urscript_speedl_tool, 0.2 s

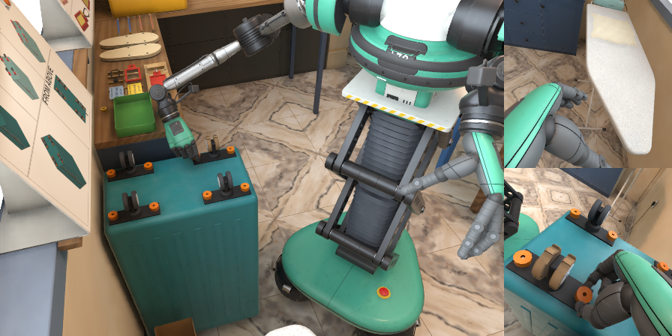R -194 836 963, 23 97 10, 38 1 -93, 9, tips 16 29 124, 16 62 125, 6 44 68, -10 41 60, -21 40 54. L 260 459 381, -67 70 -23, -51 -21 84, 96, tips 15 12 123, 21 -106 124, 4 -106 125, -13 -107 122, -28 -104 102. Base. Camera 1568, -1 68 73, 100 2 0

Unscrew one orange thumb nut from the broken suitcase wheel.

speedl(in_tool([0.002, 0.000, 0.000, 0.53, -0.03, -2.14]), a=5) # right
rq_move(255) # right
set_thumb([0.000, 0.000, 0.000]) # right
set_index([0.000, 0.000, 0.000]) # right
set_middle([0.000, 0.000, -0.009]) # right
set_ring([0.002, 0.000, -0.008]) # right
set_little([-0.002, 0.007, -0.010]) # right
speedl(in_tool([0.000, 0.000, 0.000, 0.00, 0.00, 0.00]), a=5) # left
rq_move(0) # left
set_thumb([0.000, 0.000, 0.000]) # left
set_index([0.000, 0.000, 0.000]) # left
set_middle([0.000, 0.000, 0.000]) # left
set_ring([0.000, 0.000, 0.000]) # left
set_little([0.000, 0.000, 0.000]) # left
set_base([0.000, 0.000, 0.00])
